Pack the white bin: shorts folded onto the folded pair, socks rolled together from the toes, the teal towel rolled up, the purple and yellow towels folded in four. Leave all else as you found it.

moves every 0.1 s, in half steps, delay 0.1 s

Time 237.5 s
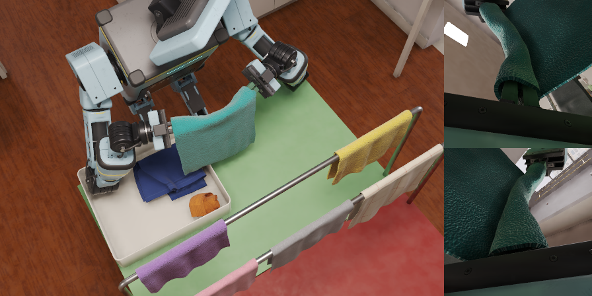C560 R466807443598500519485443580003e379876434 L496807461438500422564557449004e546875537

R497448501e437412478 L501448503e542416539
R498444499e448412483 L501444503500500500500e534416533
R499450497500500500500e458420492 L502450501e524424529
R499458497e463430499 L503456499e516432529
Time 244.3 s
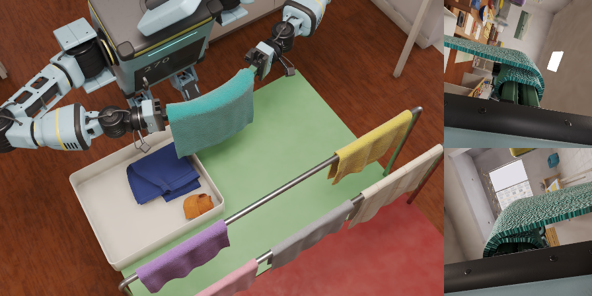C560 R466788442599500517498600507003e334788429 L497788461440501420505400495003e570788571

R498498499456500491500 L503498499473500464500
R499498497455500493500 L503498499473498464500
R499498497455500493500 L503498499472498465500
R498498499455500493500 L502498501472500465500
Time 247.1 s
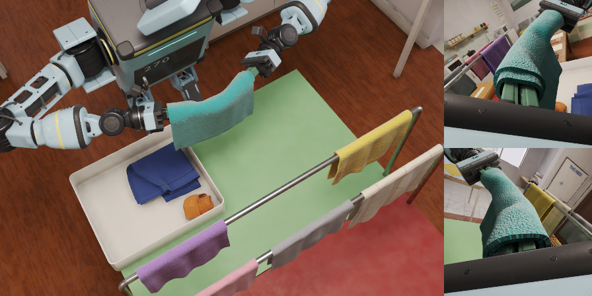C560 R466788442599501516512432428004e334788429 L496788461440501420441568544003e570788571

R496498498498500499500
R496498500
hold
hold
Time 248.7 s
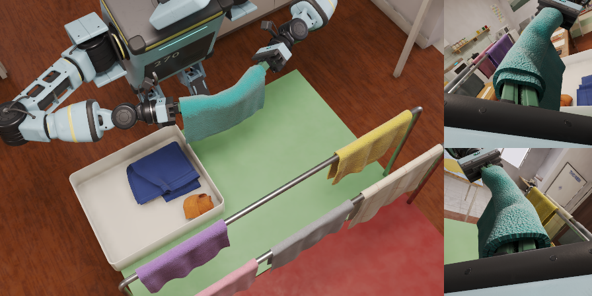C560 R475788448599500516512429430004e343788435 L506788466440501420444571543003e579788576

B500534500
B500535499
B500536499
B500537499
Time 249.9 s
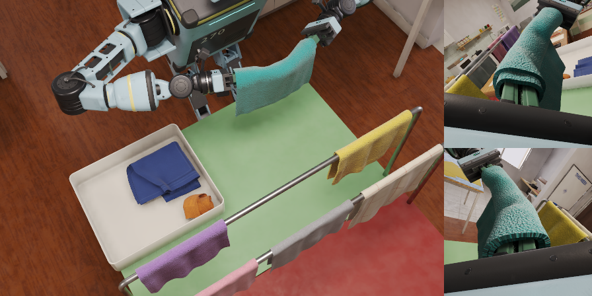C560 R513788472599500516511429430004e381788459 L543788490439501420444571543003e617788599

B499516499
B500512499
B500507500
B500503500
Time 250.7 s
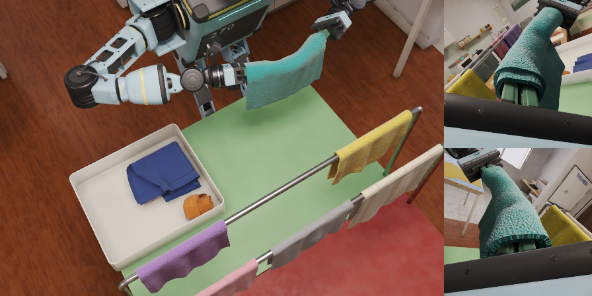C560 R519788476599500515511429430004e387788464 L550788494439501421444571543003e624788603

R500500500 L500500500
R500500500 L500500500
hold
hold
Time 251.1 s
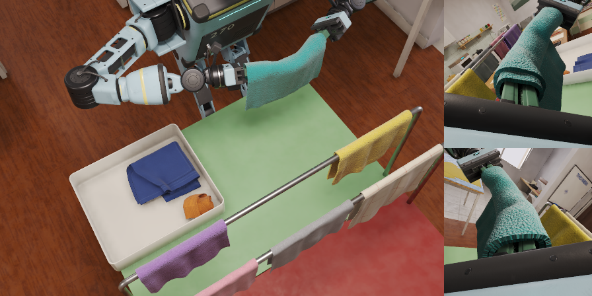C560 R519788476599500515511429430004e387788463 L550788494440501420444570543003e624789603

hold
hold
hold
hold
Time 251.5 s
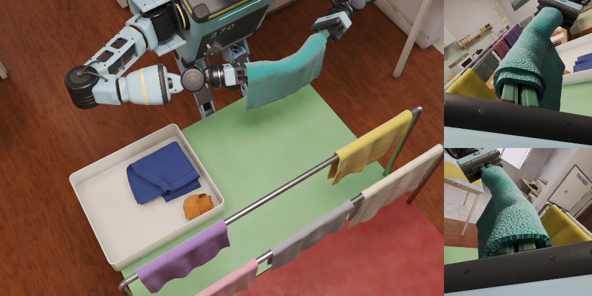C560 R519788476599500515511429430004e388788463 L550788494440501420444571543003e624788603

hold
hold
hold
hold
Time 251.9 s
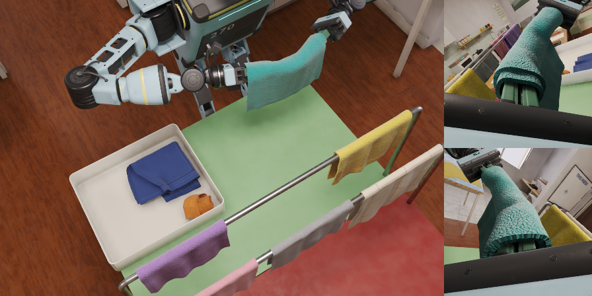C560 R519788476599500515511429430004e388788463 L550788494440501420444571543003e624788603

hold
hold
R497510501499500502500 L498510504500502500500
R497524503501498503500 L497524507503502499500
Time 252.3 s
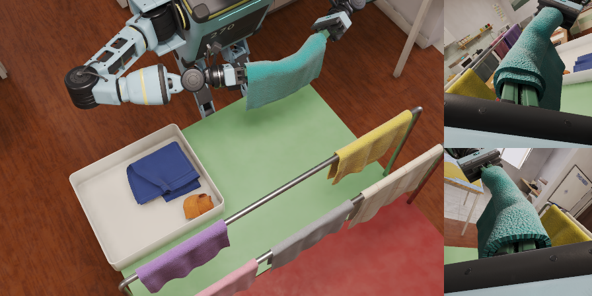C560 R519788476599500515511429430004e388788463 L550788494440501420444571543003e624788603

R495538506502498505500 L496538509504502500500
R493548510501498507500 L495548511507502499500
R493552510501498507500 L495554511507502499500
R493554510503498508500 L495554511507502499500
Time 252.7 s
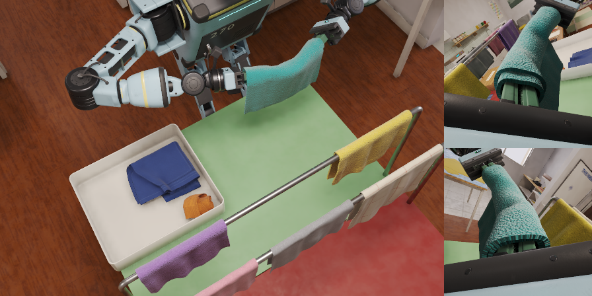C560 R519796477599504516515430430004e387790464 L549796495438504421445569547003e624791603

R493556510504498511500 L494554513510502498500
R492556512504498511500 L492554512510502498500
R492554512503498508500 L492554512509502500500
R491554511503498508500 L494556513511502500500
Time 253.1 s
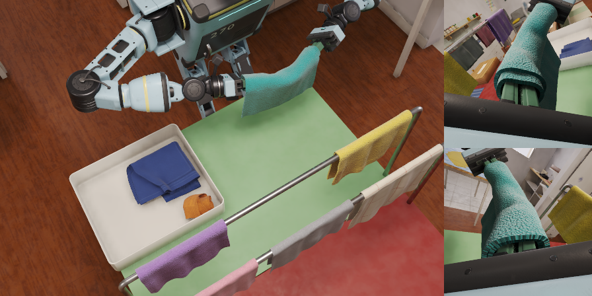C560 R518808479598510518520434428004e387793463 L547808498437510423447567552003e624795604

R492554512504498511500 L494554513512502499500
R492554512504498511500 L492554514510502498500
R492554514505498509500 L492554514511502500500
R492554514505498509500 L493554515511504500500
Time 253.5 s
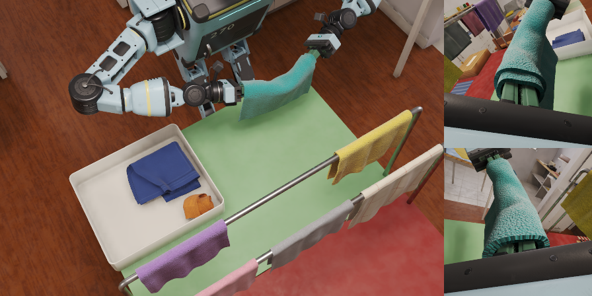C560 R516820481597516520525437426004e387797463 L546820500436516424448563557003e624798603

R490554513506498511500 L493554515513504501500
R489552515508496512500 L491554516513502501500
R489552515508498510500 L490554517514502502500
R488552517510498511500 L489552519516502503500
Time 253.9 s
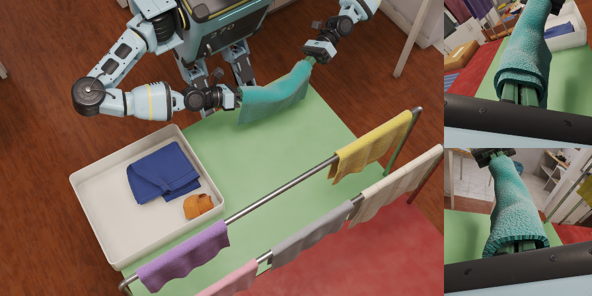C560 R514831485595522522531443424004e388799463 L544831503435522428449557564003e624801602

R488552517510498511500 L489552519516502503500
R488550517509498513500 L489552519515502505500
R490552517509498513500 L490552517514502504500
R490552517509498513500 L492552518514502502500
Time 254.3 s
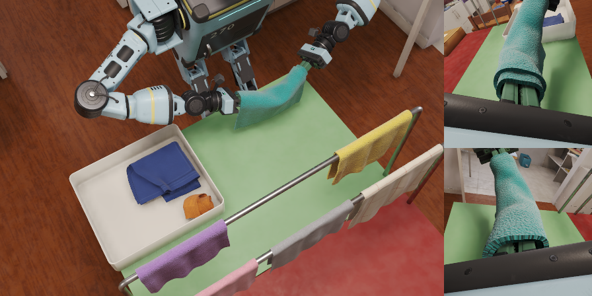C560 R512843488592528525537452420004e389802462 L542843506433528431448548571003e624803601

R489554515508498512500 L493554516515502500500
R491554509506498511500 L492554512513502499500
R497548503502498510500 L498548505510502498500
R501540498499498506500 L503540499506500496500
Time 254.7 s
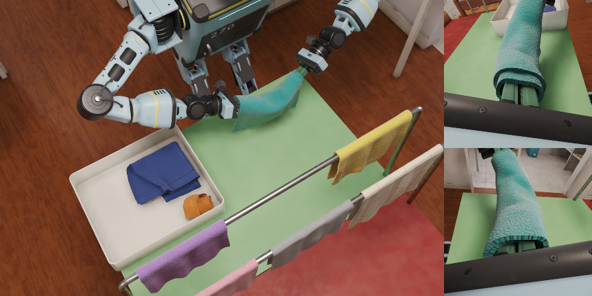C560 R510854491589535528542460418004e391805461 L540854509432534436449541576003e624806598

R504534491498500505500 L506534492504500495500
R505528489496500505500 L507528490502500496500
R504516491 L506516492
hold
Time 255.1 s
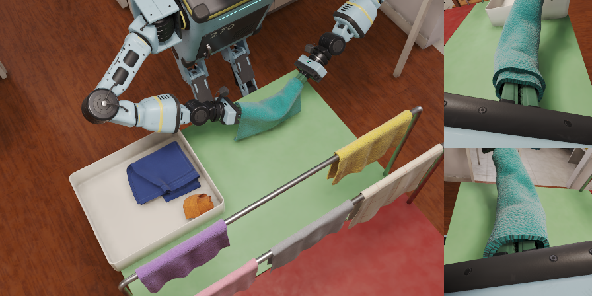C560 R511862490588539528544460419004e394807459 L541862508433538437451540577003e624808595

R498500499 L502500501
hold
hold
hold
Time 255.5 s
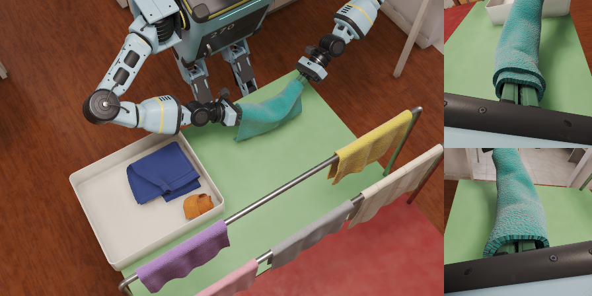C560 R511863489588539528544460419004e395807459 L541863507433538437451540577003e624809594

hold
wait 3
R502510490499502502500 L508510493502498496500
R506520481498502504500 L512520483502496495500
R510524478497502503500 L513522480502496495500
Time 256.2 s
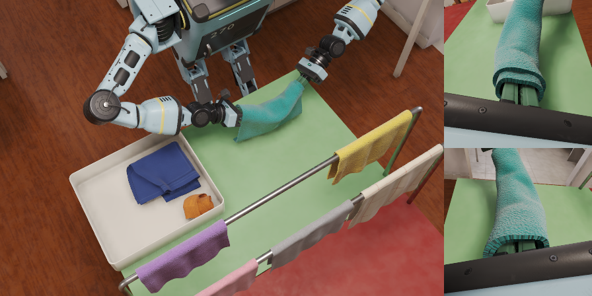C560 R512864488588540527543460419004e395808459 L542864506434540436451541577003e624809594

R511522474497502503500 L516522479
R511522476497502503500 L516522479502498496500
R511522476497504503500 L516522479502496496500
R511522476496504505500 L516522479502496495500
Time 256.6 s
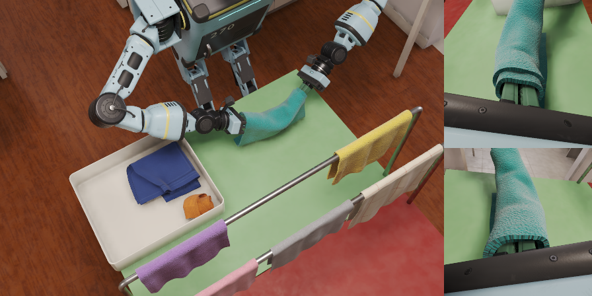C560 R515869483587542525543459420004e399809457 L545869501436542436450541576003e623811590

R511522476496502505500 L515524481502496495500
R511524476496502505500 L515524481502496496500
R511526476496504505500 L515526481502498496500
R511524476 L515524481502498495500
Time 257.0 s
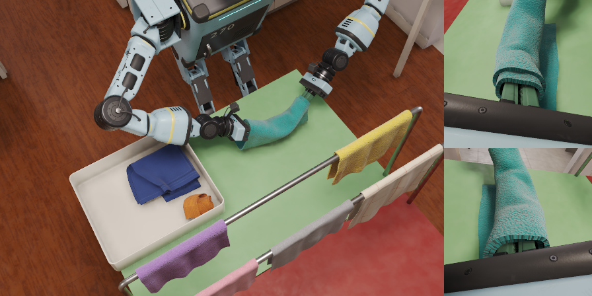C560 R518874478587545522543458420004e403811456 L547875496439545435450542576003e622813586

R511524476497502503500 L515524481502496495500
R511524476496502505500 L515524481502496495500
R511524476498504505500 L517524481502496495500
R509524475498504505500 L517524481502496495500
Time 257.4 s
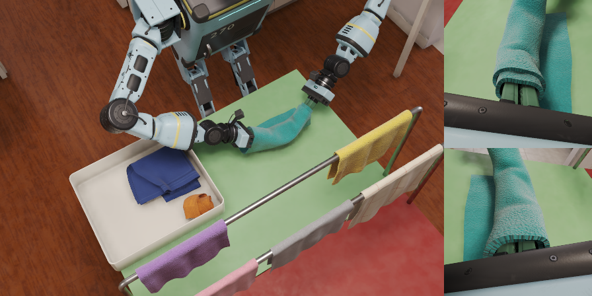C560 R521880474586547520542457420004e407813455 L550880492442548434450543576003e621814582

R509524475496504505500 L516524479502496496500
R509524475496504505500 L516524479502496496500
R509522475498504505500 L517524481502496495500
R507518479 L515518485502496495500
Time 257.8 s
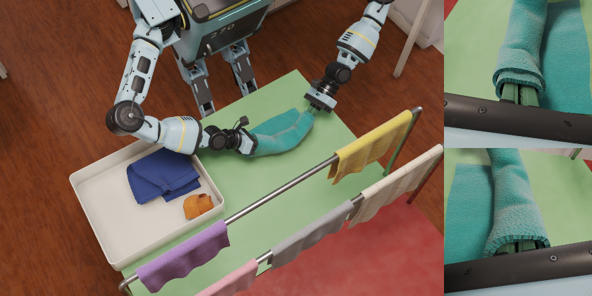C560 R524885469585550517542456420004e411815454 L553885487444550434450544575003e620816578

R505512485498502504500 L511514490502496496500
R500508491 L509508495
hold
hold
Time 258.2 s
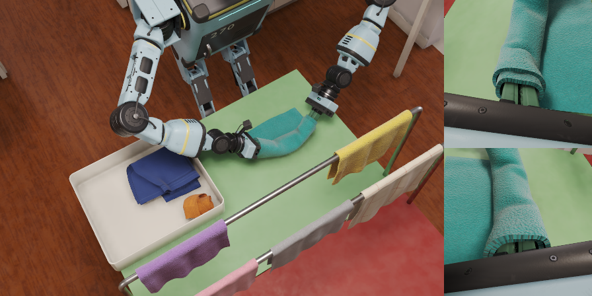C560 R525887467584551516542456420004e415815453 L555887484446552433450544574003e619817575

hold
L500500500500500500500
hold
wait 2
L503500503500500500510
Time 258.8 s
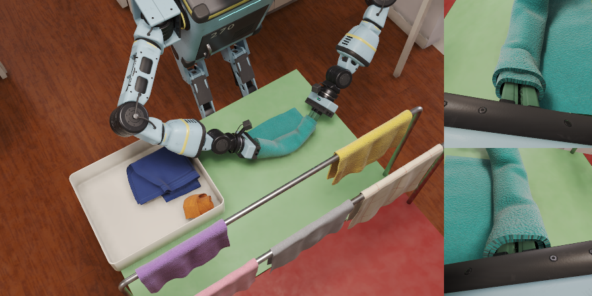C560 R525887467584551516542456420004e414815453 L554887484446551433450545575003e619817575

L504500502500500500506
hold
L499500502
hold
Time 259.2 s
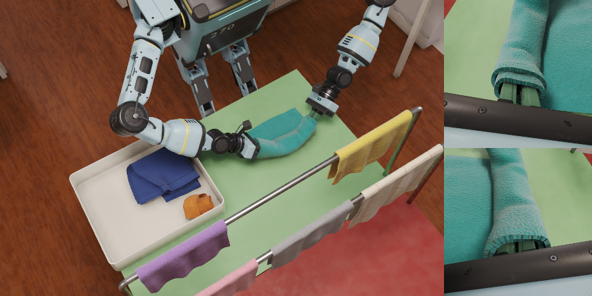C560 R525887466584552516542456420004e414815453 L555887484446551433451545575006e619817575

hold
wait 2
L507500508502496501500
L514500513504492502500
L516500514502494501500
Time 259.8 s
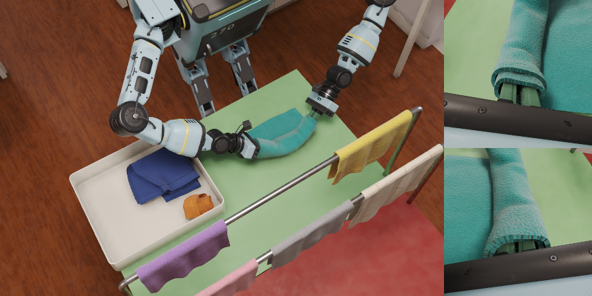C560 R525887466584552516542456420004e414815453 L555887485446551433450544574006e619817576

L514500513500496500500
L517500512500496500500
L517498512500496500500
L518498514498496499500
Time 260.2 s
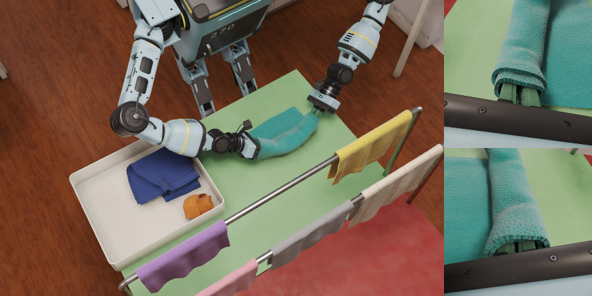C560 R526887467584551516542456420004e415816453 L557887487448551432447544573006e620818580

L519500515
R493502492 L520500513501494498500
L520500513
L521500516501496498500
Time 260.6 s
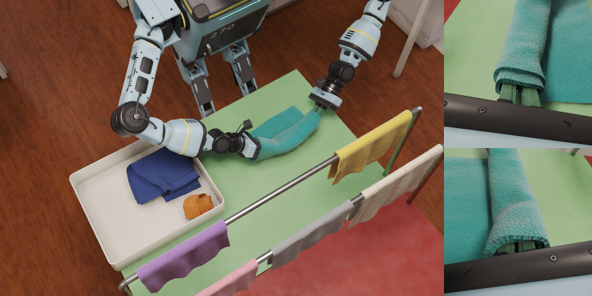C560 R526887467585551517542456420004e415816453 L559886489449550430446545571007e621819583

L520498513499496497500
L517500512
hold
L513502506503496499500
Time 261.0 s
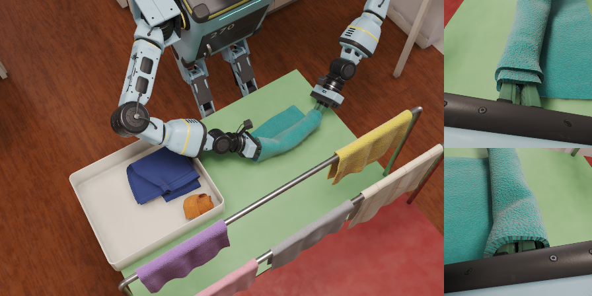C560 R526887467585551517542456420003e415816453 L561886490450549429445546570007e621819586

hold
L513502506503496499500
R489502491497504503500 L513502506506492505500
L513502506513486515500
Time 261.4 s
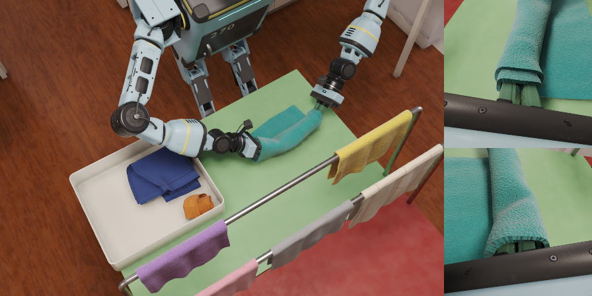C560 R526887467585551517542457420003e415816453 L561886490450549429444545570007e621819587

L511502505516484518500
R491502491 L511502505516484518500
L513502506514484517500
L513502506514484517500
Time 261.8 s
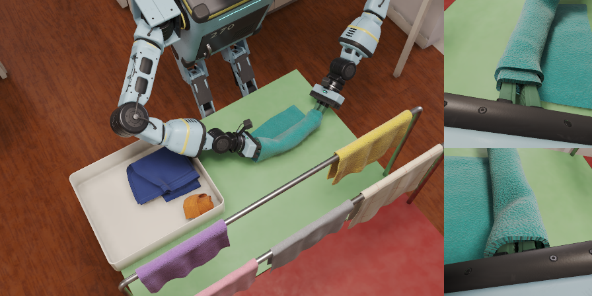C560 R526887467585551516542456420003e415816453 L561886490450549429433530568007e621819586

L510502507516482518500
L510502507516482518500
L511502505516484518500
L511502505515486515500
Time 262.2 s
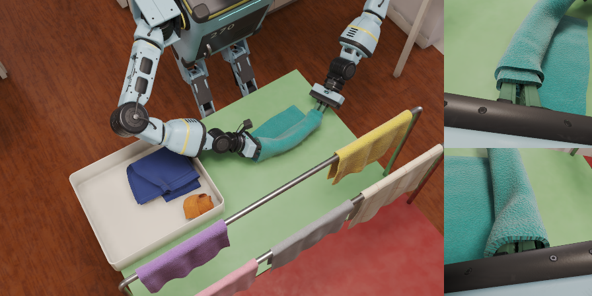C560 R526887467585551516542456420003e415816453 L561886491450549429423513562007e621819587

L511502505509490509500
hold
hold
L511500505501498498500
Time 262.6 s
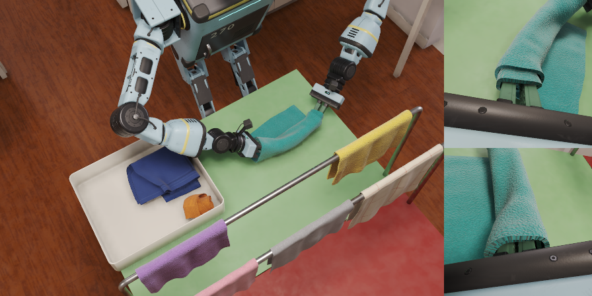C560 R526887467585551516542456421003e415816453 L561886491450550429419503559007e621819587

L511498505499502497500
L510498507496506498500
L510496507495508498500
L510494507495510498500
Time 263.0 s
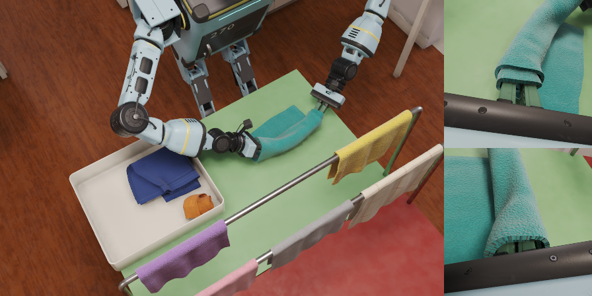C560 R526887467585551516542456421003e415816453 L561885491447548430421505562007e621817586

L511494505493512497500
L511494505491514496500
L510492507491516496500
L509492509490516498500
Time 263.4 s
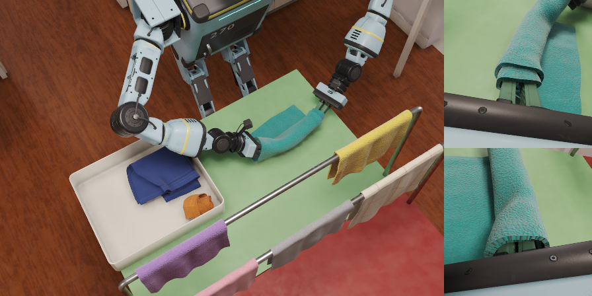C560 R526887467585551516541456420003e415816453 L562884491441544432428511569008e622812582

L500488504489518500500
L497490501489516500500
L498492499489514500500
L497494501492514499500
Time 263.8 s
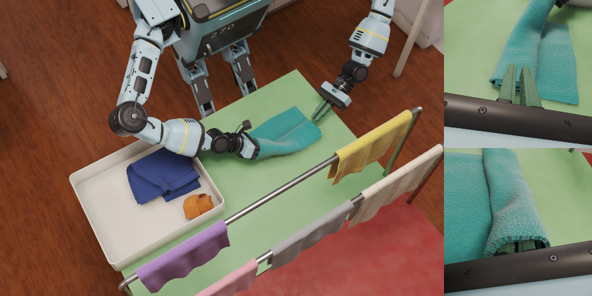C560 R525887466584552515541456420003e414816453 L563882492434539436437517576008e622808579

L497494501494512499500
L500496500496508500500
L500498500496504500500
hold
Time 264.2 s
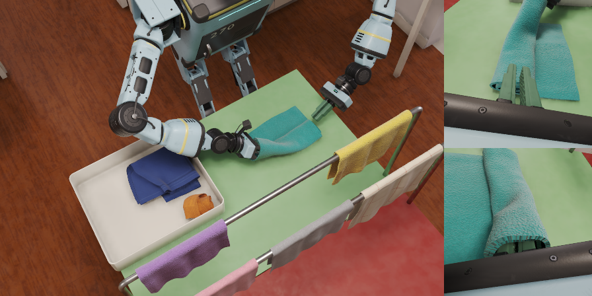C560 R525887466584552515541456420003e414816453 L563880492429537440443521580008e621807577

hold
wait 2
L500498500501500503500
L499496497503498503500
L500494496506494507500
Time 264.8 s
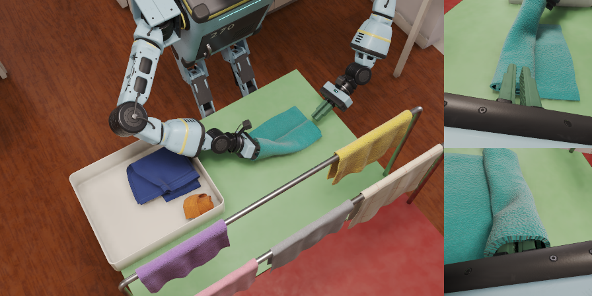C560 R525887466584552515541456420003e414816453 L563880492429536440443521579008e621808577

L499492493507492510500
L500492491509490513500
L500488489510488516500
L501486487513486519500
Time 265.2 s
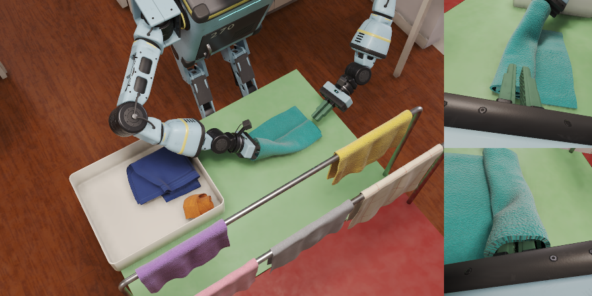C560 R525887466584552515541456420003e414816453 L563879490430534437438513577008e621808577

L502486486514486522500e499496493
L502484481515484526500e498496490
L503482479517480530500e499500497
L505480480521480531500e500500500
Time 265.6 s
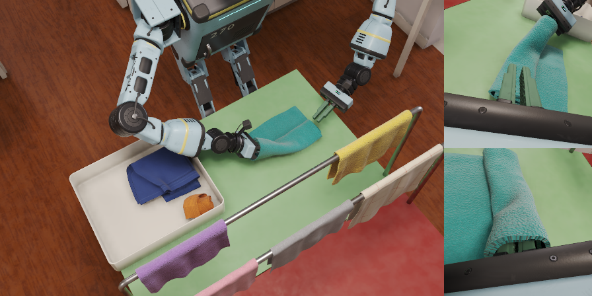C560 R525887466584552515541456420003e414816453 L563875487432529433429494570008e621807576

L506480481522478534500e499498497
L508478477523476537500e500498496
L509478475523476541500e500500496
L510480474524476544500e499502497
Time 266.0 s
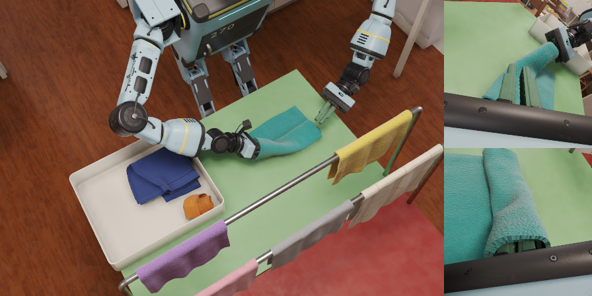C560 R525887466584552515541456420003e414816453 L565871482437524426424463554008e621807576

L512478473525474546500e498496495
L516480474528472550500e499498497
L518480475527472552500e500500500
L520482474528470554500e499500497
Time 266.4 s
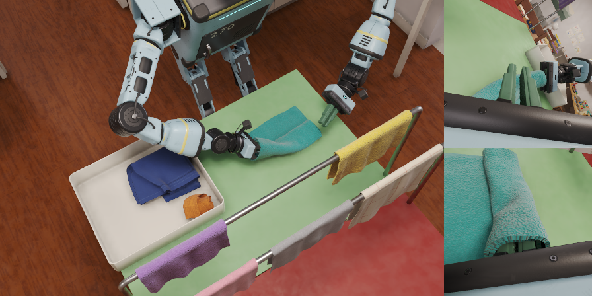C560 R525887466584552515541456420003e414816453 L567866477445518419436429528008e621807575

L521484472529470557500e498498495
L522486475528470561500e498500495
L526490477529468563500e500500496
L528492477529468563500e500500496
